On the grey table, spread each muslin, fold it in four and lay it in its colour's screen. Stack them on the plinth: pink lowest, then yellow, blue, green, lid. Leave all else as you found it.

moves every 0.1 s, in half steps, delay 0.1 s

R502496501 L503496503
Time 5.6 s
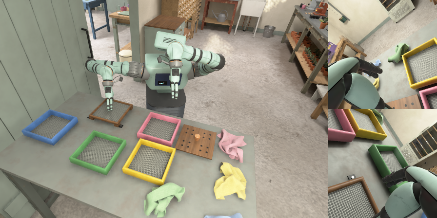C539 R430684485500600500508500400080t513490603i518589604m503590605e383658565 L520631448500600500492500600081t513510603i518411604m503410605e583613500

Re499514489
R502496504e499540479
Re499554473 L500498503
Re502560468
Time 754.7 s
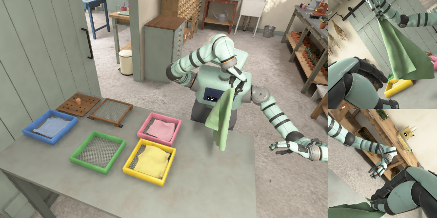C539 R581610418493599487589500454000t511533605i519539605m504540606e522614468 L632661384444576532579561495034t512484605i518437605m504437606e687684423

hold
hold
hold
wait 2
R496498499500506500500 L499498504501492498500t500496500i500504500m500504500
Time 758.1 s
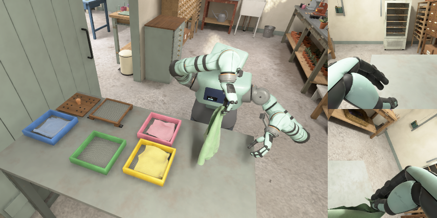C539 R568619397486599498514500401000t512533605i519540605m504539606e526610469 L614676395428570497497502600026t513480604i518441605m504442605e704688435

hold
hold
hold
L499498502
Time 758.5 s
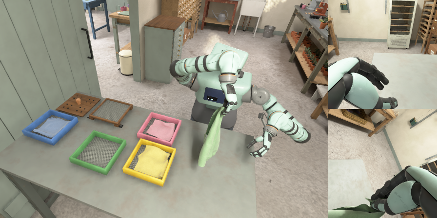C539 R568619397486599498513500401000t512533605i519540605m504539606e526610469 L614676395428569496496501600026t513480604i518441605m504442605e704688435

hold
hold
hold
hold
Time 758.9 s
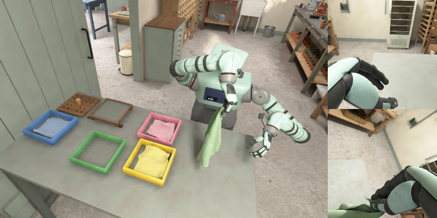C539 R568619397486599498513500401000t512533605i519540605m504539606e526610469 L614676395428569497496501600026t513480604i518441605m504442605e704688435

hold
hold
hold
hold
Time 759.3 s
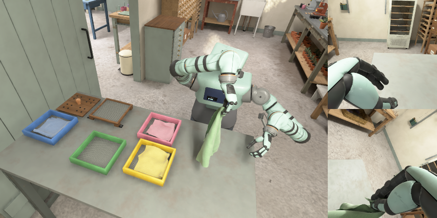C539 R568619397486599498513500401000t512533605i519540605m504539606e526610469 L614676395428569497496501600026t513480604i518441605m504442605e704688435

hold
hold
hold
hold
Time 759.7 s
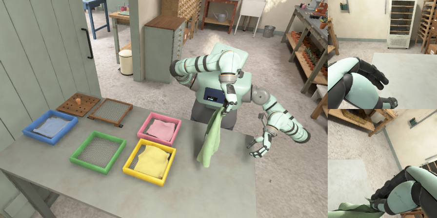C539 R568619397486599498513500401000t512533605i519540605m504539606e526610469 L614676395428569497496501600026t513480604i518441605m504442605e704688435

hold
hold
hold
hold
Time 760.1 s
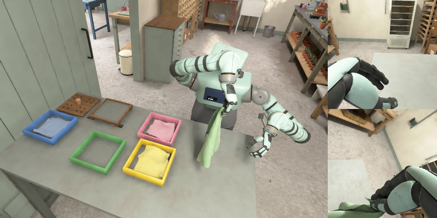C539 R568619397486599498513500401000t512533605i519540605m504539606e526610469 L614676395428569497496501600026t513480604i518441605m504442605e704688435

hold
hold
hold
hold
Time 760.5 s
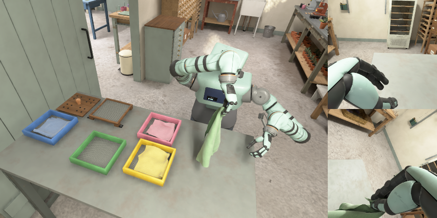C539 R568619397486599498513500401000t512533605i519540605m504539606e526610469 L614676395428569497496501600026t513480604i518441605m504442605e704688435

hold
hold
hold
hold
L489496501500502500500
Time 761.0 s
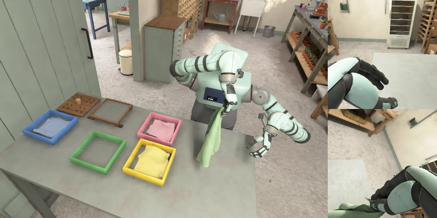C539 R568619397486599498513500401000t512533605i519540605m504539606e526610469 L614676395428569497496501600026t513480604i518441605m504442605e704688435

L476498498502504501500
L464498497500508503500
L460498496500510503500
L458498494500510503500
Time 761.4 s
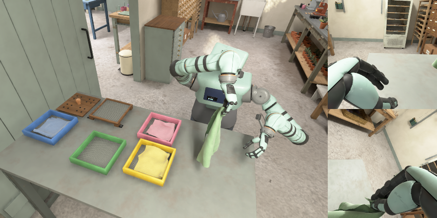C539 R568619397486599498513500401000t512533605i519540605m504539606e526610469 L607676394427568501501500600026t513480604i518441605m504442605e698689432

L455498495499510504500e455522482
L455498495499510504500
L455500495499510504500
L455498495499512504500
